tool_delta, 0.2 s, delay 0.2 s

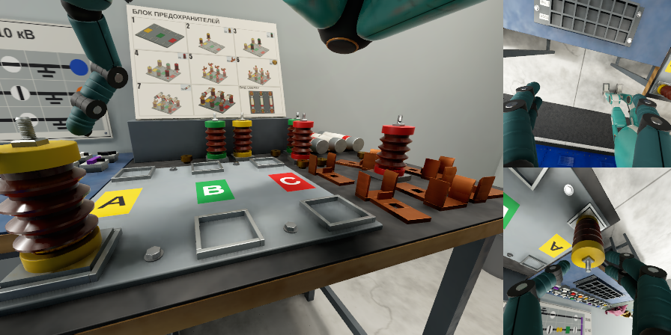R -163 11 148, -41 90 15, -33 1 -95, 49, tips 0 -33 145, 12 33 147, -12 34 147. L -535 -154 59, 0 100 0, 89 0 46, 126, tips 0 75 145, 12 -74 147, -12 -74 147. Base. Camera 144, 0 30 96, 100 0 0

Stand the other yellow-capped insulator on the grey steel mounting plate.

R473434442501505504508t500495500i500504500m500503500 L500500500 B500500500
